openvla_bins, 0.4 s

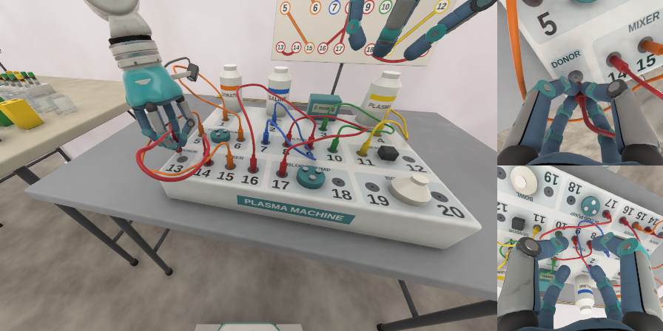R 153 -137 183, -10 73 68, -80 -46 38, 40, tips 0 -26 123, 26 0 123, 0 27 123, -26 0 123. L -139 -43 318, 15 82 56, 98 -21 6, 5, tips 0 9 121, 10 0 120, 0 -10 121, -9 0 120. Base. Head 0 41. Camera 1052, 0 -75 -66

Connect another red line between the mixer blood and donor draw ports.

128 128 128 128 128 128 81 128 128 128 128 128 128 128 128 128 128 128 128 129 135 135 128 123 134 0 128 128 128 128 128 128 128 128 128 128 128 128 128 128 128 128 128
